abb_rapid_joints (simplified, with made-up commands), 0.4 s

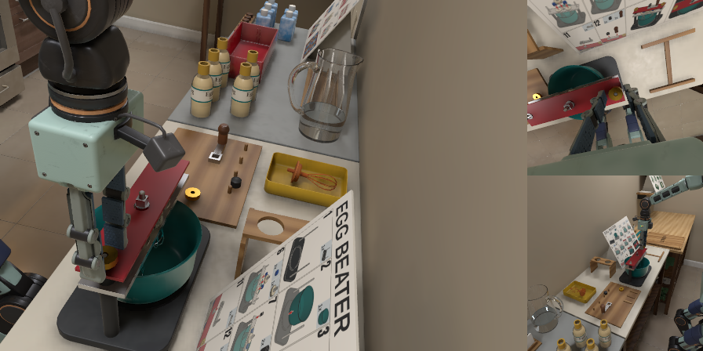R joints 50 29 46 99 -24 62 -173, 498 -130 1000, 0 -1 -100, -5 -100 1, 41. Torso joints 342. Base. Camera 672 -449 1380, -3 81 -59, 98 15 15
MoveAbsJ [50.4,29.4,46.3,99.3,-24.2,61.6,-173.0], v10, fine, tool0;
g_MoveTo 41.0;
Set_torso [341.6];
Set_base [0.0,0.0,0.0];

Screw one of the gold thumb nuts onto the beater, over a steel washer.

MoveAbsJ [50.7,29.6,46.8,99.1,-24.5,61.8,-172.7], v10, fine, tool0;
g_MoveTo 1.0;
Set_base [0.0,-0.1,0.0];
